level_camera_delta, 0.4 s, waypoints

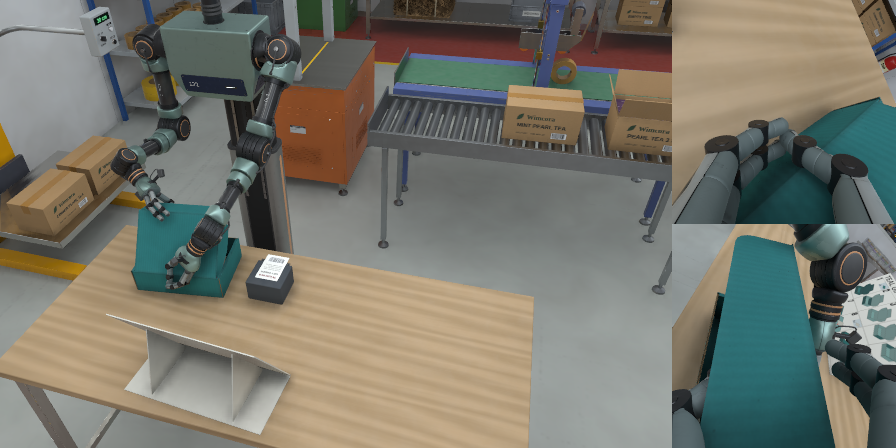R -579 1078 1445, 66 54 -52, -18 -56 -81, 73, tips 0 -41 143, 12 46 146, -12 53 146. L -573 1228 1278, -63 76 -15, -66 -41 63, 0, tips 0 4 145, 12 -4 147, -12 -4 147. Base. Camera 1297, -2 62 78, 100 4 0

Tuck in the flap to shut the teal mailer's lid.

R506483514460496510501t500495501i500500500m500493500 L500506504500500499500t500499500i500502499m500502499 B500500500
